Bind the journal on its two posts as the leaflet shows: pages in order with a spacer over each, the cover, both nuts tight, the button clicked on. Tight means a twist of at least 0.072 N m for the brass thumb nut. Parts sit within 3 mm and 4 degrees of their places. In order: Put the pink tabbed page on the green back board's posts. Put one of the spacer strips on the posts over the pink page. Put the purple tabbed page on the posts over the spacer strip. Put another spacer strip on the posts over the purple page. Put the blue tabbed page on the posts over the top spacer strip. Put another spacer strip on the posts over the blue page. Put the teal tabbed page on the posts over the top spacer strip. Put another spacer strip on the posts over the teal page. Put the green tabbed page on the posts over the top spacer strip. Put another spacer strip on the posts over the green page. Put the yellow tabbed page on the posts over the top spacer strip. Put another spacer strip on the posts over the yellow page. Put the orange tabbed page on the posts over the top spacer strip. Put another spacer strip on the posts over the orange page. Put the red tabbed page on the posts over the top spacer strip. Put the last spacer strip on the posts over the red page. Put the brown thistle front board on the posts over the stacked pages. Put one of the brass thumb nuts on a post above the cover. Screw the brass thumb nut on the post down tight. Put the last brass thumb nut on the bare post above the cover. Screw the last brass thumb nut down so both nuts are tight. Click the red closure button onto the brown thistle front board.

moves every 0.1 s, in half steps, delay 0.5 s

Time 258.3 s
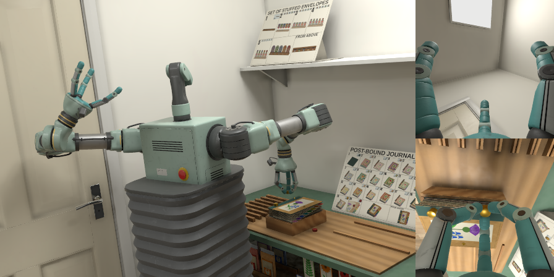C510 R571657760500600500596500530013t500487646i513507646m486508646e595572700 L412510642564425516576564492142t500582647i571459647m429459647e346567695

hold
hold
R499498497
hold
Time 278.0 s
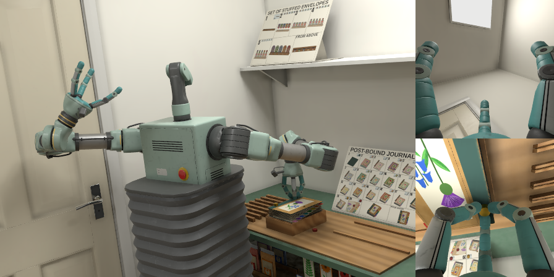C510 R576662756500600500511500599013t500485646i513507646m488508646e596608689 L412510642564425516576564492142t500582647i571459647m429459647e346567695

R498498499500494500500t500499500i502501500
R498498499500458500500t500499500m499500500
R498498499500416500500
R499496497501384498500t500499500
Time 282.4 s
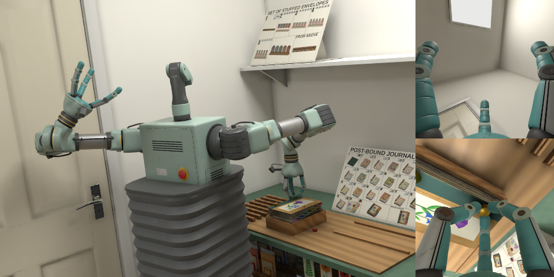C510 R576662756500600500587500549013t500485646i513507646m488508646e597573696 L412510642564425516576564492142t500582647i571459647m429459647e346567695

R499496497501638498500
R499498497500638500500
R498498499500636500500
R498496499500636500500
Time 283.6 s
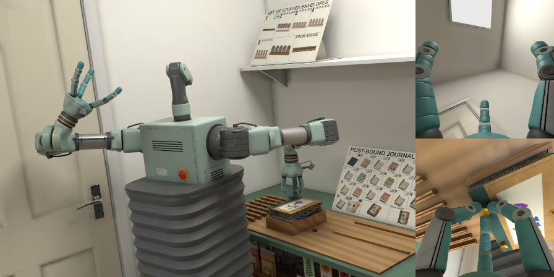C510 R576662756500600500461500408012t500486646i512506646m488508646e600585692 L412510641564425516576564492142t500582647i571459647m429459647e346567695

R500496500498636499500
R500496500498638499500
R500496500500638500500
R499496497501636498500
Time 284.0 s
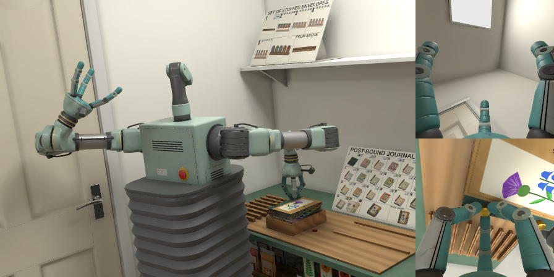C510 R576663756500600500406500467012t500486646i512507646m488508646e599591691 L412510641564425516576564492142t500582647i571459647m429459647e346567695

R501496498501636498500
R501496498500636500500
R500498500500630500500
R501498498500592500500
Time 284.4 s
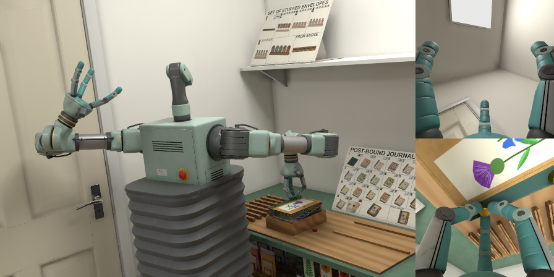C510 R576662756500600499412500548012t500486646i512507646m488508646e599597690 L412510642564425516576564492142t500582647i571459647m429459647e346567695

R501496498500550500500t500508496i488495494m510493494
R501494498500518500500t500503499i496498498m503498498
R501492498t500499500i501500500m499500500
Rt500498500i502501500m498501500
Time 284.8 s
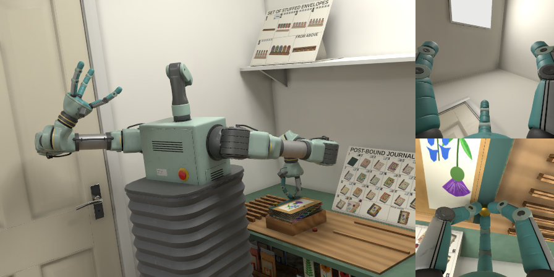C510 R576662756500600500476500597012t500486646i512507646m488508646e597603689 L412510642564425516576564492142t500582647i571459647m429459647e346567695

R498494499t500497500i502502500m497502500
hold
Rm499501500
Rt500499500i502501500m499500500
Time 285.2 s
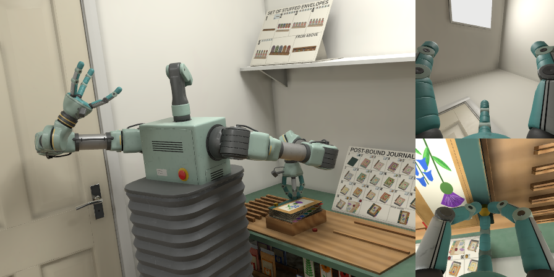C510 R576662756499600499508501600014t500485646i513507646m487508646e596607689 L412510642564425516576564492142t500582647i571459647m429459647e346567695

R499498497500494500500t500499500
R499498497500456500500m499500501
R499498497500414500500t500499500
R499496497500380500500
R499498497500370500500m499500500
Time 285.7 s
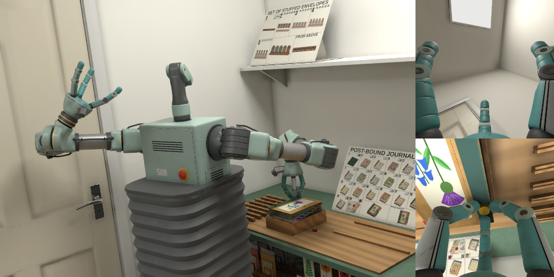C510 R576662756500600499508501600020t500482647i515509647m485510646e596606689 L412510642564425516576564492142t500582647i571459647m429459647e346567695

R499496497502368501500
R498498499502368501500
R498496499500370500500
R498498499500368500500
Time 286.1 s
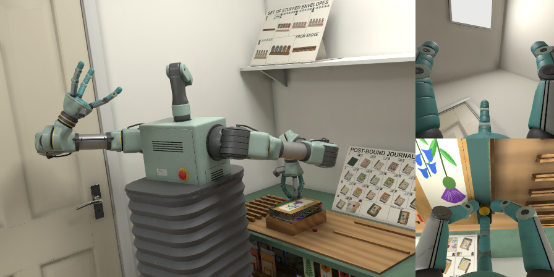C510 R576662756500600499486501599022t500481647i517510647m484510647e597604689 L412510642564425516576564492142t500582647i571459647m429459647e346567695

R498496499500368500500
R499498497500368500500
R499496497500370500500
R499496497500368500500
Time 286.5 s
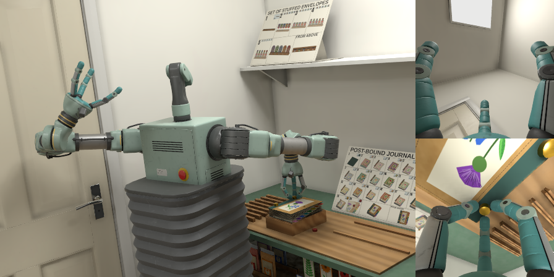C510 R576662756500600500420500560023t500480647i517510647m483510647e599598690 L412510642564425516576564492142t500582647i571459647m429459647e346567695

R498496499502368501500
R498498499502368501500
R498498499500368500500
R499498497500368500500
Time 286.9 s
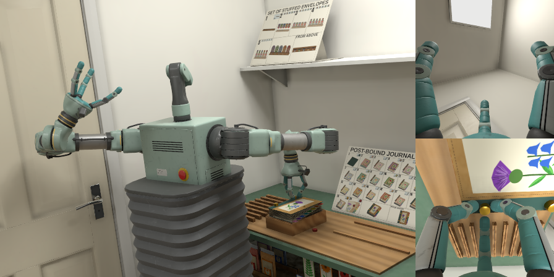C510 R576662756500600500401500484023t500480647i517510647m483510647e599592691 L412510642564425516576564492142t500582647i571459647m429459647e346567695

R499496497500368500500
R499496497500370500500
R499496497500368500500
R501498498500368500500
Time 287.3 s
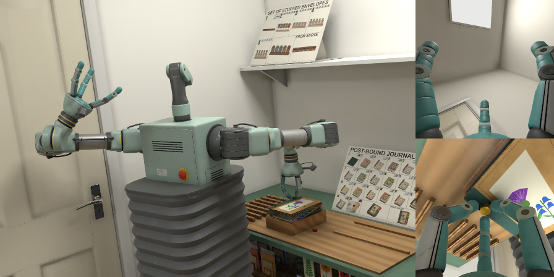C510 R576662756500600500443500418023t500480647i517510647m483510647e600587692 L412510642564425516576564492142t500582647i571459647m429459647e346567695

R499498497500368500500
R498496499500368500500
R498496499500368500500
R498498499500376500500t500504500i496498500m504498500
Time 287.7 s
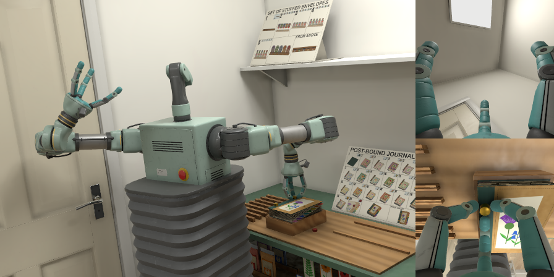C510 R576662756500600500520500402023t500480647i517510647m483510647e599582693 L412510642564425516576564492142t500582647i571459647m429459647e346567695

R501500498500412500500t500505500
R499502497500452500500t500505500i495497500m505497500
R499500497500482500500t500505500i495497500m505497500
R499498497500500500500t500500499i498499500m501500500
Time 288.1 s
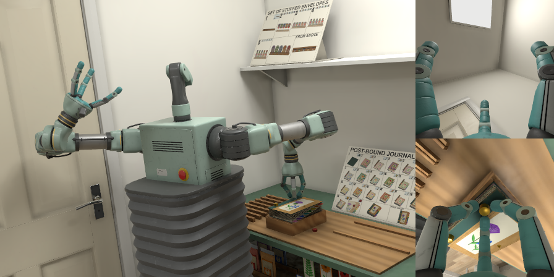C510 R576662756500600500584500446023t500480647i517510647m483510647e599578694 L412510642564425516576564492142t500582647i571459647m429459647e346567695

R499498497500540500500t500505497i494497496m506496496
R501500498500586500500t500509495i489493492m512493492
R499500497502618501500t500513494i485491490m516491490
R499498497502628501500
